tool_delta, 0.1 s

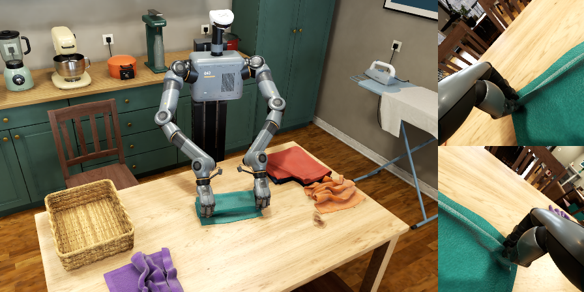R -8 1125 1236, -1 100 0, 23 0 -97, 1, tips 17 32 123, 24 48 124, 6 51 126, -13 48 121. L 221 1124 1293, 1 100 -1, -23 1 97, 0, tips 16 -35 124, 24 -49 125, 6 -50 124, -13 -47 121. Base. Camera 1915, 2 53 85, 100 -3 0

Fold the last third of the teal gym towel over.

R500502499500500500499t502521493i499494497m500498497r499509502 L499498499t503478492i499507497m500499499r499491501 B500500500
